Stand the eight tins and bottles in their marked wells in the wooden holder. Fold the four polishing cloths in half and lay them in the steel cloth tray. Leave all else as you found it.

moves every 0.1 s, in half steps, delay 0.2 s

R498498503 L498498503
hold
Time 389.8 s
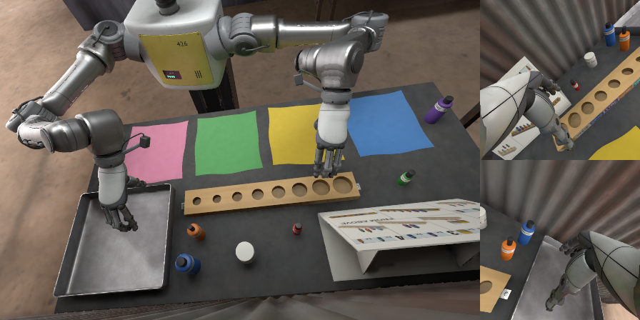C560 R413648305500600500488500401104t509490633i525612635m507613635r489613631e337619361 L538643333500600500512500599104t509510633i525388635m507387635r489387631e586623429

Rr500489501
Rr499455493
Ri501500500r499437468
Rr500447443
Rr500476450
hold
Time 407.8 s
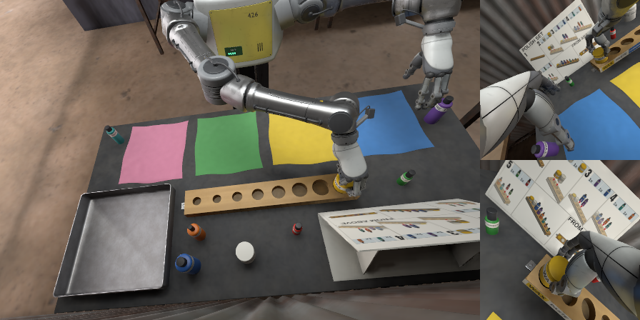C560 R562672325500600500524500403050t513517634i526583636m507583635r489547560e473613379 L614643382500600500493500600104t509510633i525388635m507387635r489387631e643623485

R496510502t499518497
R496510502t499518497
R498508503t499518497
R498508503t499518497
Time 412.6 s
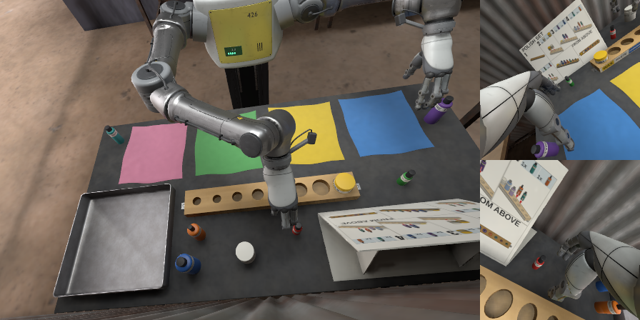C560 R514658302500600500505500400072t511507634i526595635m507595636r489544571e434605370 L614643382500600500493500600104t509510633i525388635m507387635r489387631e643623485

R424504437497508500500
R427506440498508499500
R438516449498508499500
R450528463499506502500t500501500m500499500
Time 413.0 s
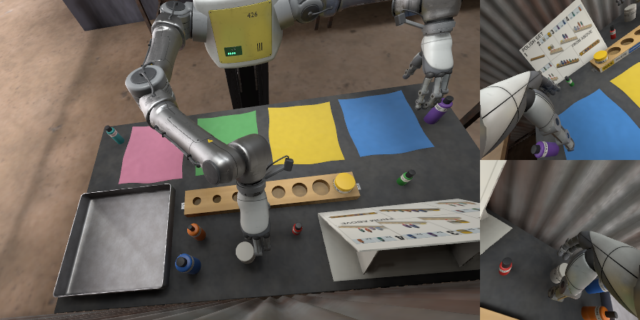C560 R495659286500600500498500400073t511506634i526595635m507595636r489544571e429607370 L614643382500600500493500600104t509510633i525388635m507387635r489387631e643623485

R469540478499504502500
R486548492i500499500
R496550499t500502500i500498500m500499500
R496546502498500499500t500507500i499496500m500497499r500500498
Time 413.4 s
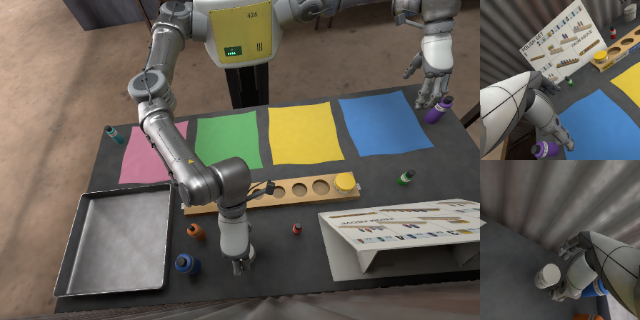C560 R485664277500600501493501400072t511507634i526595635m507595636r489544571e429611369 L614642382500600500493500600104t509510633i525388635m507387635r489387631e643623485

R498536503t500499500i500499500m500499500r500500499
R498528503t500499500r500500501
R499516502r500500501
R498508503i500501500
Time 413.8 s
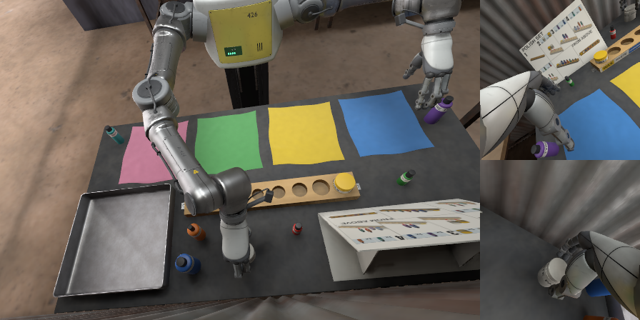C560 R484675277500600500493500400066t512511634i525592635m507593635r489544570e429617369 L614643382500600500493500600104t509510633i525388635m507387635r489387631e643623485

R498504503
hold
hold
Rt500501500i500498500m500498500
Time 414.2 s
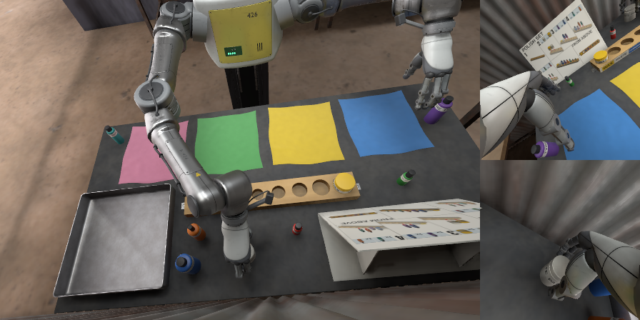C560 R484678277500600500493500400069t512508634i526593635m507594636r489544571e429618369 L614643382500600500493500600104t509510633i525388635m507387635r489387631e643623485

Rt501504500i500495500m500495500
Ri500495500m500495500
Rt501504500i500495500m500495500
Rt501504500i500495500m500495500
Rt501504500i500495500m500495500
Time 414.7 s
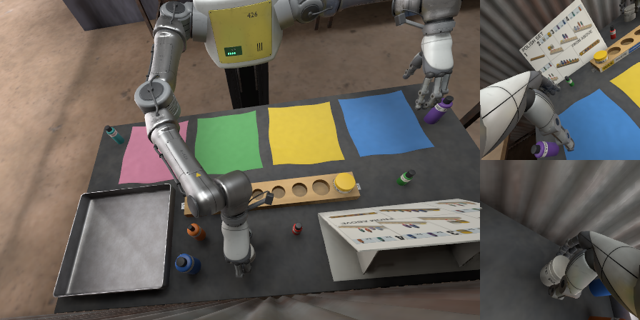C560 R484678277500600500493500400062t512511634i526589635m507590636r489544571e429618369 L614643382500600500493500600104t509510633i525388635m507387635r489387631e643623485

Rt501504500i500495500m500494500
Rt501504500i500495500m500494500
Rt501504500i500495500m500494500
Rt501504500i500495500m500500499
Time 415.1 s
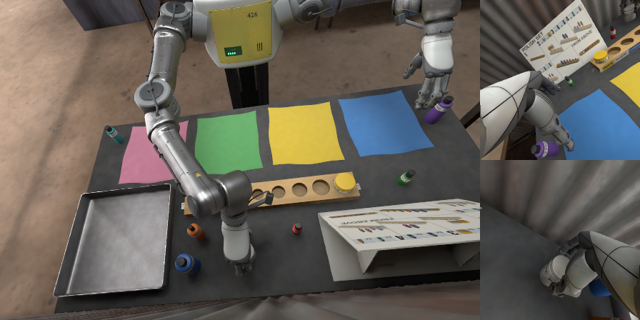C560 R484678276500600500493500400052t513516634i526583635m507584636r489544571e429618369 L614643382500600500493500600104t509510633i525388635m507387635r489387631e643623485

Rt500503500i500499500m500498499
Rt501510498i499497499m500495498r500500498
Rt501516498i499493499m500491498r500500497
Rt501517497i499492499m500490498r500500497
Rt501517497i499491498m499489497r500500497
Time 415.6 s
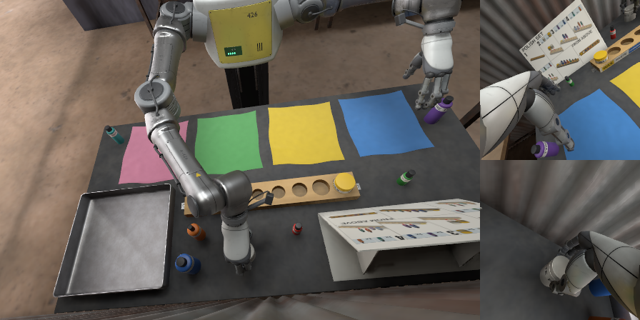C560 R484678276500600500493500400046t513519634i526581635m507581635r489544570e429618369 L614643382500600500493500600104t509510633i525388635m507387635r489387631e643623485

Rt501517497i499491498r500500497
Rt501517497r500500497
Rt501518497m500490498r500500497
Rt501518497r500501497
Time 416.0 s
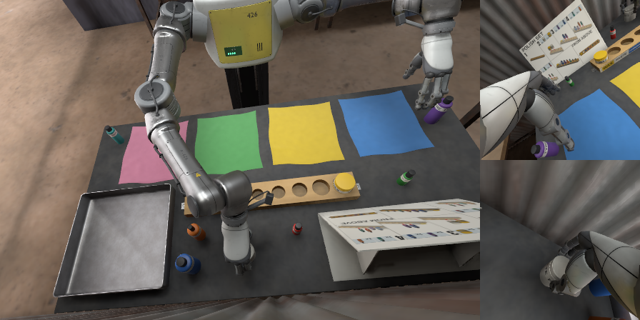C560 R484678276500600500493500400045t513519634i526579635m506580635r489544566e429618369 L614643382500600500493500600104t509510633i525388635m507387635r489387631e643623485

Rt501518497r500501497
Rt501518497r500501497
Rt501518497r500501498
R498492503t501518497
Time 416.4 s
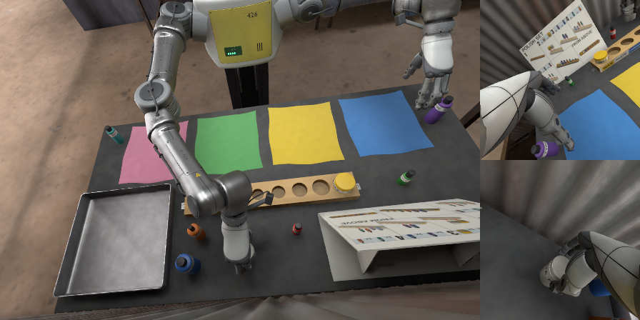C560 R484678276500600500493500400045t513519634i526579635m507580636r489544563e429618369 L614643382500600500493500600104t509510633i525388635m507387635r489387631e643623485

R498484503t500518497r500502499
R498468503t500518497
R498456503t500518497
R501446508t500518497i499492499
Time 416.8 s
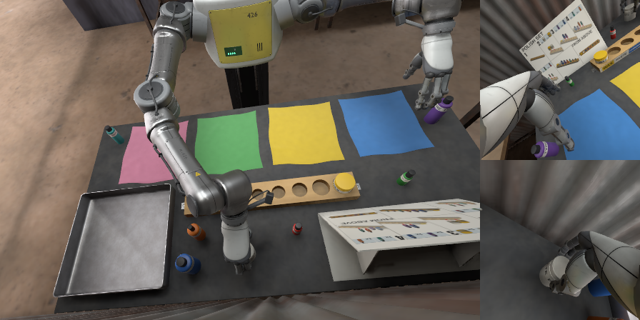C560 R484677277500600500493500400045t513519634i526579635m507580636r489546560e429618369 L614643382500600500493500600104t509510633i525388635m507387635r489387631e643623485

R505444518t500518497
R513450534500498500500t500518497
R522458549500494500500t500518497e483482500
R529468567500494500500t500518496e477490501
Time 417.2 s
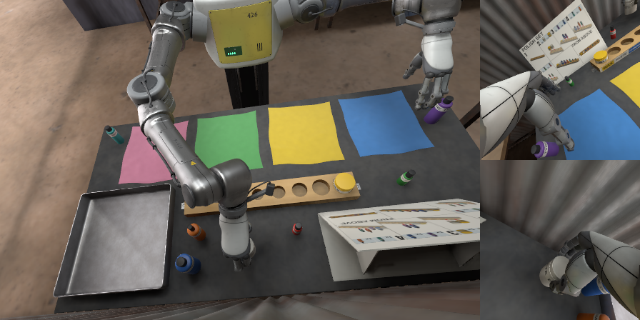C560 R485666279500600500493500400045t513519634i526579635m507580636r489547560e428612369 L614643382500600500493500600104t509510633i525388635m507387635r489387631e643623485

R536476578500494500500t500518496e479486502
R541480585502492501500t500518497
R543480586502492501500t500518497
R549484580503492500500t500518497
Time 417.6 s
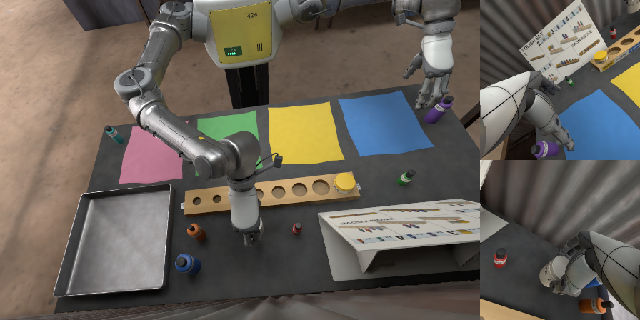C560 R492660293500600499498499400045t513519634i526579635m507580636r489547560e421608370 L614642382500600500493500600104t509510633i525388635m507387635r489387631e643624485

R556488571503492500500t500518497
R569492558503494500500t500518497
R579496548502494501500t500518497
R585500539502494501500t500518497
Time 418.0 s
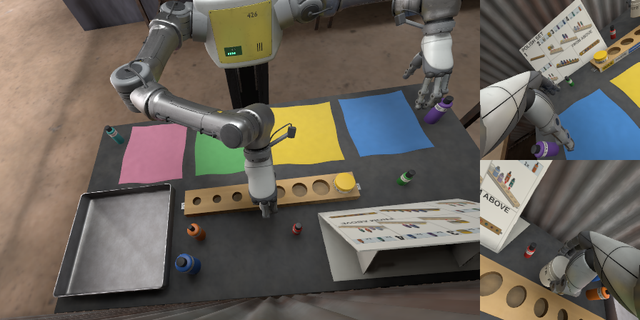C560 R504657309500600499503499400045t513519634i526579635m507580636r489547560e421604370 L614642382500600500493500600104t509510633i525388635m507387635r489387631e643623485

R588498535500494500500t500518497
R588500535501494498500t499518497
R588500535498494499500t499518497
R583502531498496499500t499518497
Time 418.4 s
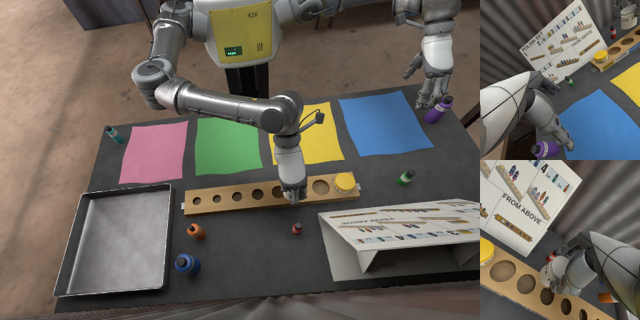C560 R523658317499600500508500400045t513519634i526579635m507580636r489547560e436603370 L614643382500600500493500600104t509510633i525388635m507387635r489387631e643623485

R575504528500496500500t499518497
R558510521t499518497
R540516516498498499500t499518497
R519522511t499518497
